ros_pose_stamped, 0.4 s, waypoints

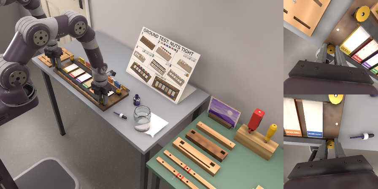R 441 -188 874, 0 0 -100, 26 -97 0, 25. L 443 260 875, 0 0 -100, 44 -90 0, 27. Base. Camera -142 -1007 1828, 54 50 -68, 69 -72 2
right_pose: {position: {x: 0.4408, y: -0.1880, z: 0.8744}, orientation: {x: -0.991, y: -0.132, z: -0.001, w: 0.001}}
right_gripper: {position: 0.0251}
left_pose: {position: {x: 0.4435, y: 0.2596, z: 0.8746}, orientation: {x: 0.974, y: 0.225, z: 0.001, w: 0.000}}
left_gripper: {position: 0.0267}
base: {forward: 0.0000, left: 0.0000, turn_left: 0.000}

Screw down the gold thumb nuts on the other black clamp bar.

right_pose: {position: {x: 0.4403, y: -0.1878, z: 0.8748}, orientation: {x: -0.994, y: -0.111, z: 0.000, w: 0.001}}
right_gripper: {position: 0.0000}
left_pose: {position: {x: 0.4434, y: 0.2600, z: 0.8758}, orientation: {x: 0.979, y: 0.203, z: 0.000, w: 0.000}}
left_gripper: {position: 0.0000}
base: {forward: -0.0003, left: 0.0000, turn_left: 0.000}
